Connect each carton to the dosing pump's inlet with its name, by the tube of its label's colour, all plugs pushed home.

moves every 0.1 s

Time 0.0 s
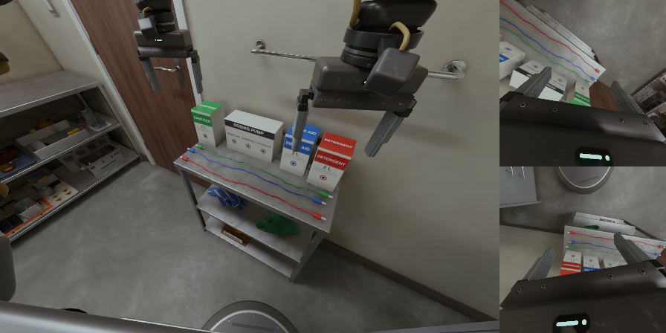C545 R536548307500600500401500510110e586467259 L453549370500600500400500510110e437488308

hold
R500499500 L500499500
R500496500e500496500 L500496500e500496500
R500491500e500491500 L500491500e500491500
R500487499e500486500 L500486500e499486500
R500483499e500482500 L500482499e499482500
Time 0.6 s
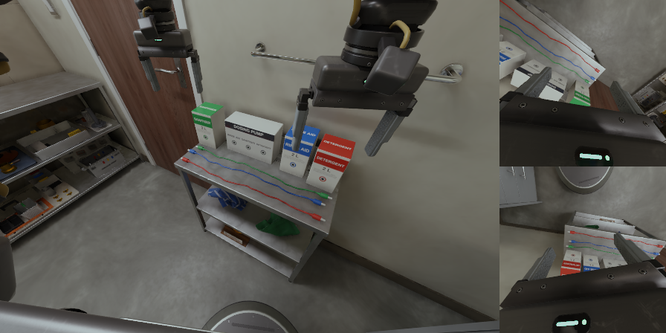C545 R536548307500600500401500510110e586466259 L453549370500600500400500510110e437487308

R500478500e500479500 L500478499e500479500
R500474500e500477499 L500474500e503476499
R500471500e499475497 L500471500e507475499
R500471500e499475497 L500471500e506475499
R500474500e500476499 L500475500e502476500
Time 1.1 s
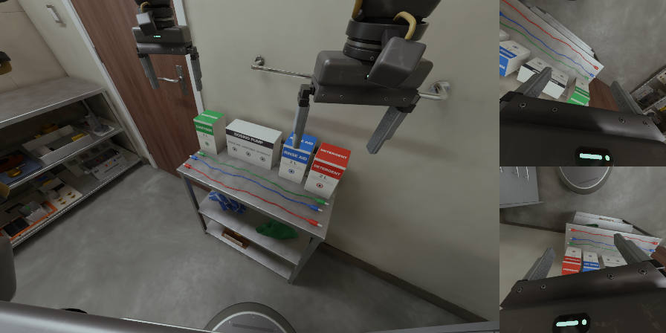C545 R536547307500600500401500510110e585466258 L453547370500600500400500510110e439488308

R500477500e500477501 L500477500e500477500
R500478500e500477500 L500477500e500477500
R500478500e500477501 L500478500e499477501
R500477500e500476500 L500477500e499476501
R500476499e500476500 L500476500e500476500
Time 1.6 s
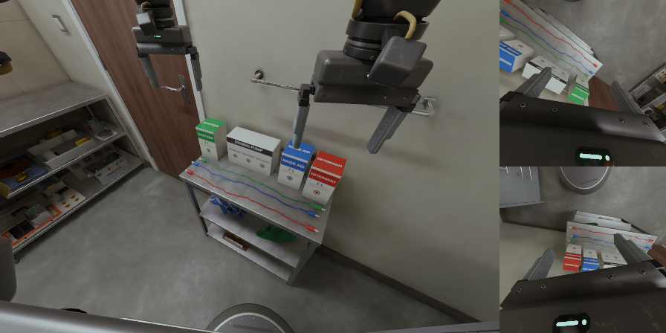C545 R536547307500600500401500510110e585467258 L453547370500600500400500510110e439488308

R500476500e500476500 L500476500e500476500
R500475500e500476500 L500475500e501476500
R500476500e500477501 L500477500e499477500
R500477500e500477500 L500477500e499477500
R500476500e500477500 L500476500e500477500
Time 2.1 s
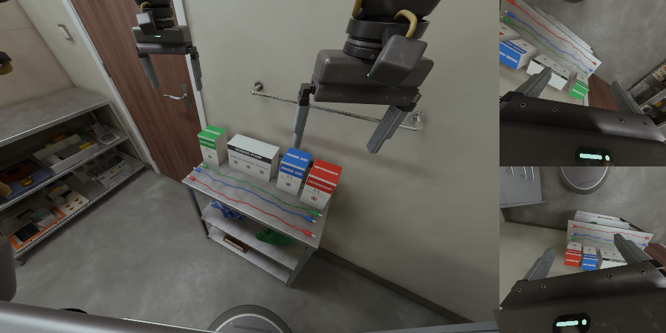C545 R536546307500600500401500510110e585465258 L453547370500600500400500510110e439486308

R500477500e500476500 L500476500e500477500
R500477499e500476500 L500477500e499476500
R500477499e500476500 L500477500e499476500
R500475500e500476500 L500475499e501476500
R500476500e500476500 L500475499e500476500
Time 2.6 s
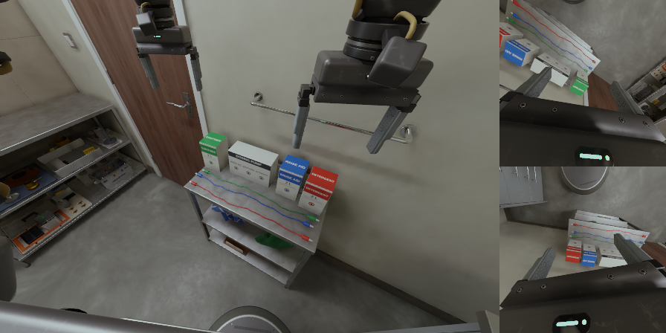C545 R536547307500600500401500510110e585466258 L453547370500600500400500510110e439488308

R500477500e500477500 L500477500e500477500
R500478500e500477501 L500478500e499477500
R500477500e500477501 L500478500e499477500
R500476500e500476500 L500476500e500476500
R500475500e500476500 L500475500e501476500
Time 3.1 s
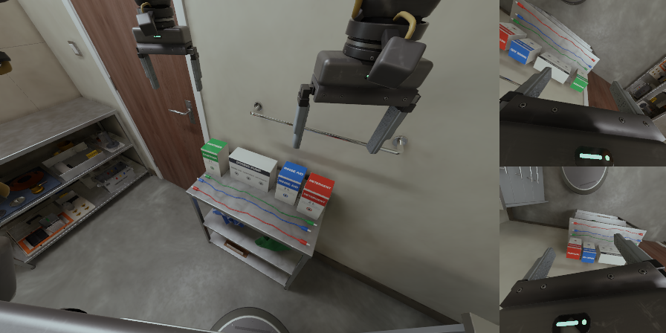C545 R536547307500600500401500510110e586467258 L453547370500600500400500510110e439488308

R500476500e500476500 L500475500e501476500
R500476499e500476500 L500476499e500476500
R500477499e500476500 L500477500e499476500
R500477500e500476500 L500477500e499477500
R500478500e500477501 L500478500e498477501
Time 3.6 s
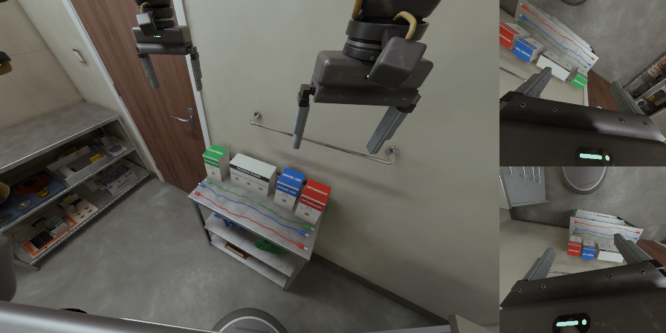C545 R536547307500600500401500510110e585467258 L453547370500600500401500510110e439488308

R500481500e501478503 L500481500e494478501
R500486500e501481504 L500486500e493481502
R500490500e501487502 L500490500e495487501
hold
hold
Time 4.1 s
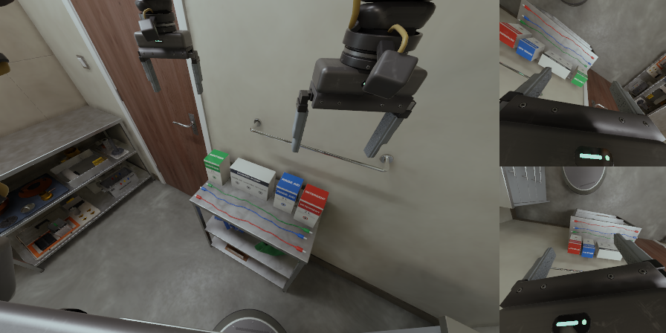C545 R536549307500600500401500510110e586467259 L453549370500600500401500510110e437488308

hold
B500500501
B500500507
B500500518
B500500529
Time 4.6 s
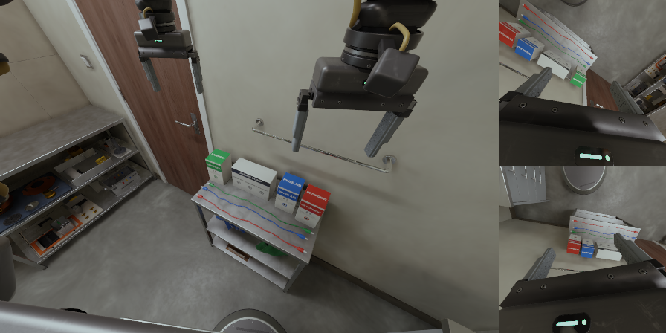C545 R536549307500600500401500510110e585467259 L453549370500600500400500510110e437488308

L497500500 B500500539
R497499500 L496500500 B500500548
R497499500 L497500499 B500500558
B500500565
L499499499 B500500571
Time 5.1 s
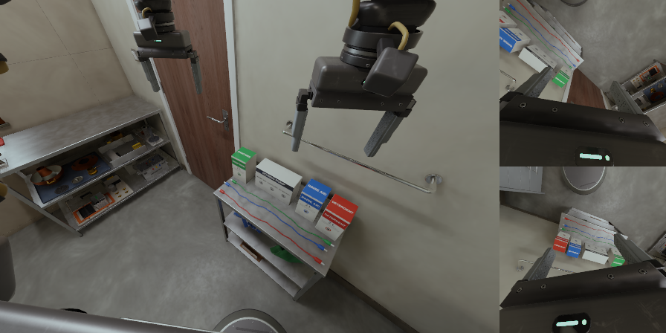C545 R536548307500600500401500510110e585467259 L453549370500600500400500510110e437488308

B500500576
L499499499 B500500581
R499500500 B500500582
B500500585
B500500585
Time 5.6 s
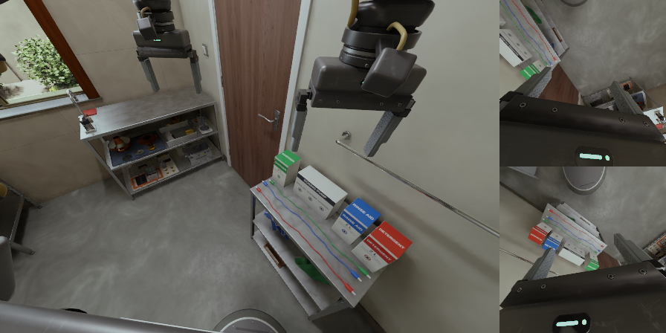C545 R536549307500600500401500510110e585467259 L452549370500600500400500510110e437488308

B500500583
B500500580
B500500575
B500500571
B500500563
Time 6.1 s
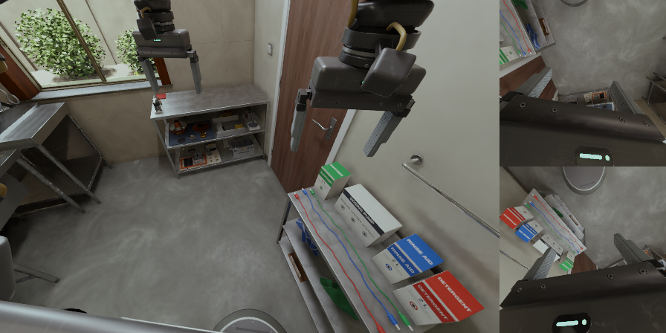C545 R536548307500600500401500510110e586467259 L453549370500600500400500510110e437488308

B500500555
B500500546
R502500499 L502500500 B500500537
B500500527
B500500516
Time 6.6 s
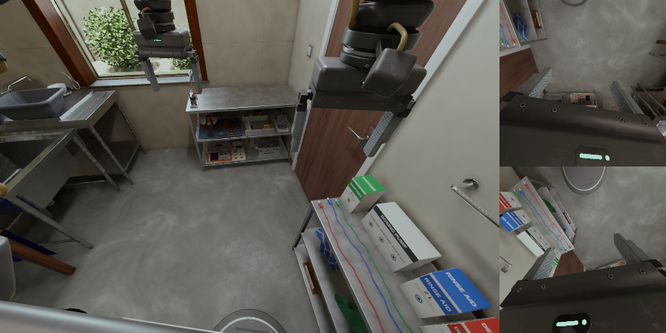C545 R536548307500600500401500510110e586467260 L453549370500600500400500510110e436488308

L503499500 B501500506
R502500500 B507500500
R502500500 B518500499
B530500499
B541500500
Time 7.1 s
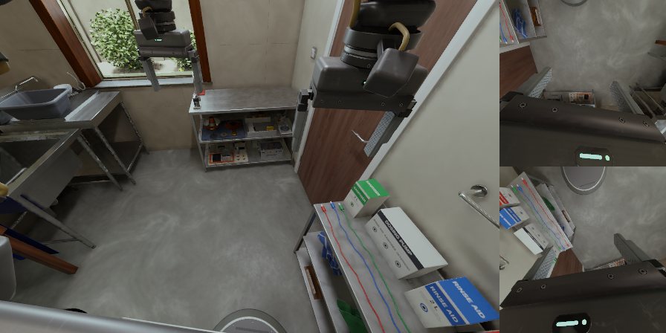C544 R536548307500600501401500510110e586467261 L453548370500600501400500510110e437488311

R500502508 B550500500
B558500500
B564500500
B568500500
B568500500
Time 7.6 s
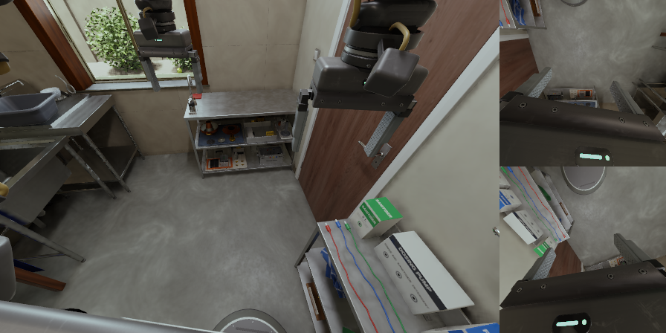C545 R536548307500600500401500510110e586467263 L453549370500600500400500510110e438488312

B568500500
B566500500
B561500500
B552500500
B546500500
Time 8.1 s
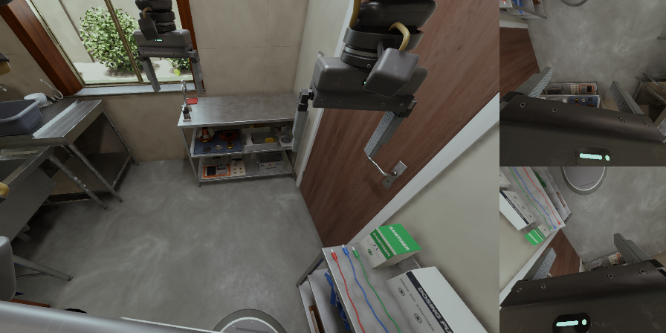C545 R536549307500600500401500510110e586467258 L453549370500600500400500510110e437488307

B535500500
B523500500
B512500500
B504500497
B500500492
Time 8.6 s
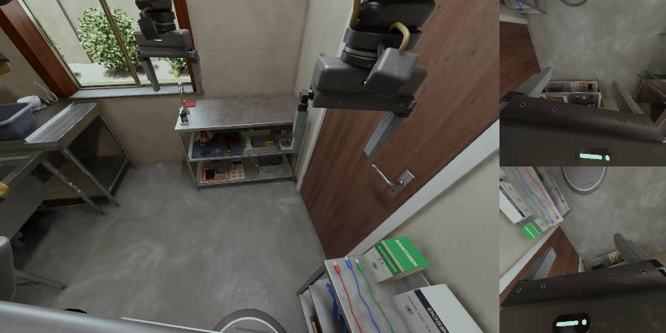C545 R536549307500600500401500510110e586467258 L453549370500600500400500510110e437488307

B499500483
B499500474
L503501502 B500500466
B500500459
R502500500 B500500451
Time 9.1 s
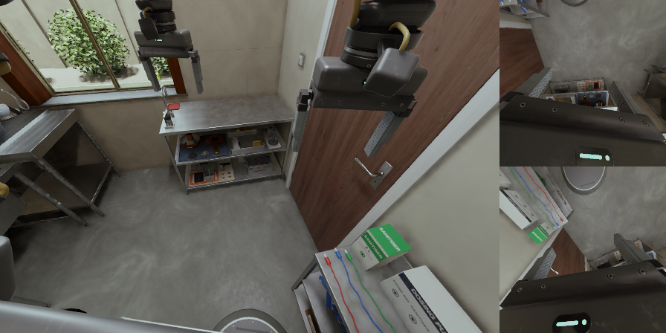C545 R536548307500600500401500510110e586467259 L453549370500600500400500510110e438488308

B500500444
L501498498 B500500438
B500500432
B500500427
B500500422
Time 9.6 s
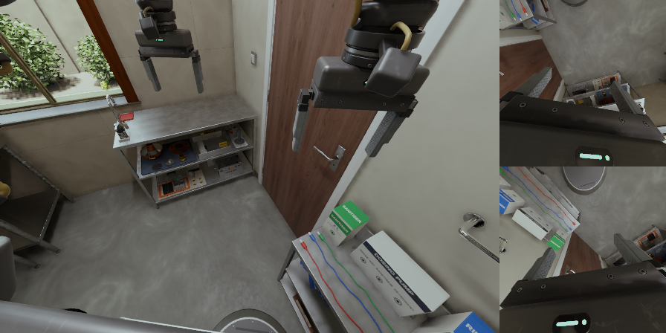C545 R537548307500600500401500510110e587467257 L454549370500600500400500510110e441488310

B500500420
R501500499 L501500499 B500500417
B500500414
B500500412
B500500412
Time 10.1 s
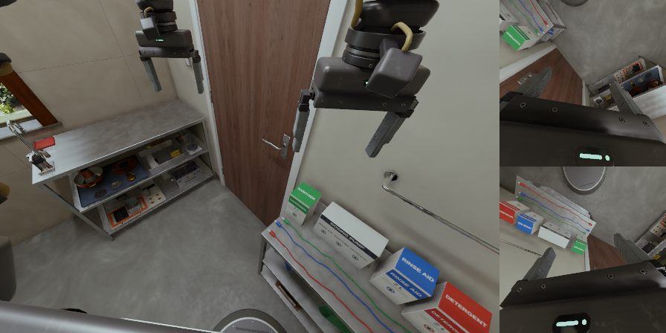C545 R537548307500600500401500510110e588467256 L454549370500600500400500510110e441488310

B500500411
B500500413
B500500415
B500500418
B500500422
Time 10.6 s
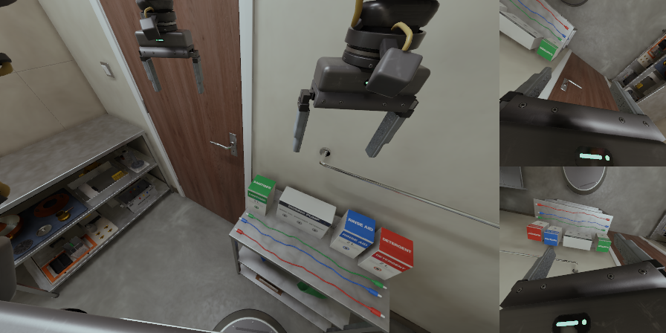C545 R537548307500600500401500510110e586467259 L454549370500600500400500510110e438488308

B500500424
B500500430
B500500436
L499500500 B500500442
R499500500 B500500449
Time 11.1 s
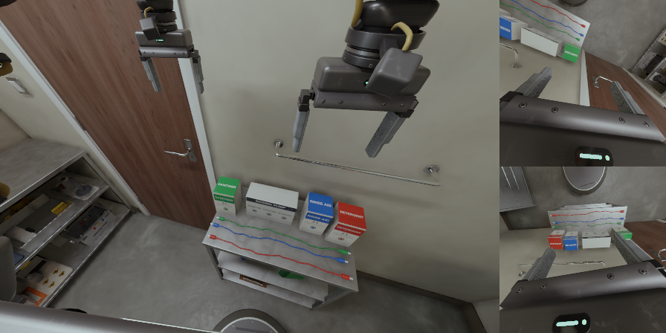C545 R537548307500600500401500510110e586467259 L454549370500600500400500510110e438488308

B500500457
L498500499 B500500465
B500500473
R498499500 B500500480
L498500500 B500500489
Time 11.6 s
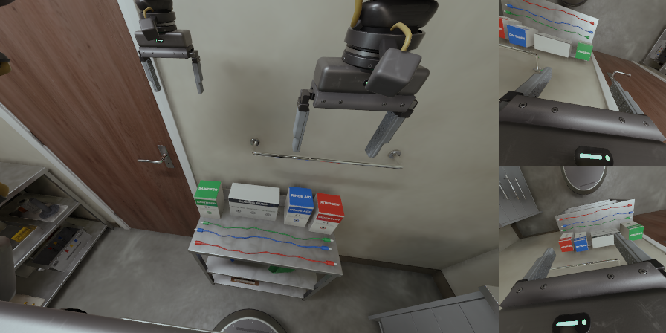C545 R537548307500600500401500510110e586467259 L453549370500600500400500510110e437488308

L498500500
R499500500
hold
hold
hold
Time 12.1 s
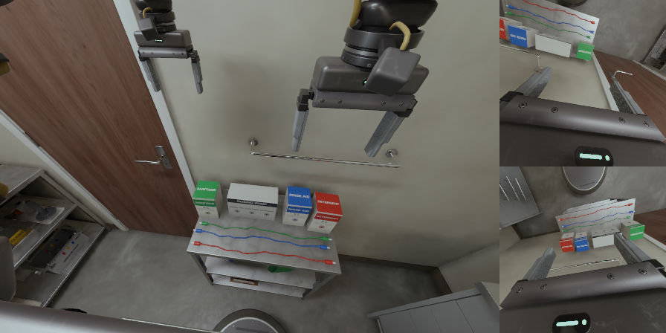C545 R536548307500600500401500510110e586467259 L453549370500600500400500510110e437488308

hold
R502506508500508501460e506507515 L499509496499504500460
R502514517500518502460e510513526 L498520492499508500460e476498497
R503523528501529503460 L496533487498514500460e464499496
R504529535502537503460 L495542485498518500460e462504499
